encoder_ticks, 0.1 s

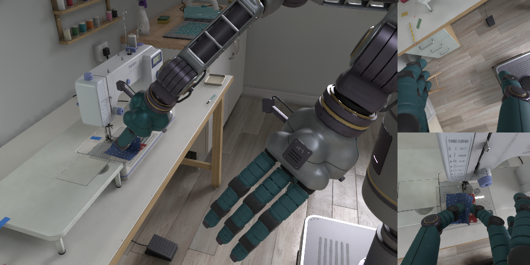R joints -15 85 31 60 77 -63 -1, 924 216 862, 60 -19 -78, -16 -98 11, 0, tips 0 -11 233, 37 145 221, 0 16 236, -37 145 221. L joints 20 5 -25 137 31 9 -16, 446 505 987, 39 0 -92, -43 -88 -18, 202, tips 0 120 232, 37 -117 235, 0 -116 235, -37 -117 234. Torso joints 119. Camera 408 1013 1472, 28 -80 -53, -95 -33 0
1874,3015,2406,2726,2928,1336,2038,0,0,-11,233,37,145,221,0,16,236,-37,145,221,2272,2106,1759,3611,2406,2154,1863,202,0,120,232,37,-117,235,0,-116,235,-37,-117,234,119

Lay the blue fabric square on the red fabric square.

1876,3014,2405,2730,2927,1337,2039,0,0,-12,232,37,147,219,0,13,233,-37,147,220,2272,2106,1759,3611,2406,2154,1863,202,0,120,232,37,-117,235,0,-116,235,-37,-117,234,119
